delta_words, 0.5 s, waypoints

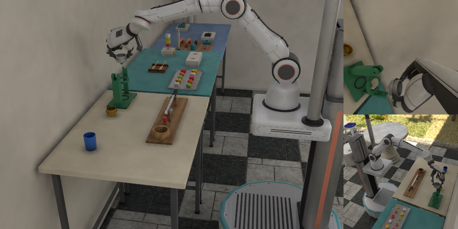R -268 612 1889, 1 76 65, -100 0 1, 32, tips 22 30 176, 22 102 178, 9 64 89, -15 60 80, -31 60 72. Camera 875, -1 45 89, 100 1 0

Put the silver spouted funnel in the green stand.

R left 7 down 9 away 23 tipnear 1 cw 4 close 15t501511499i501489498m500500500r500500500l501500500
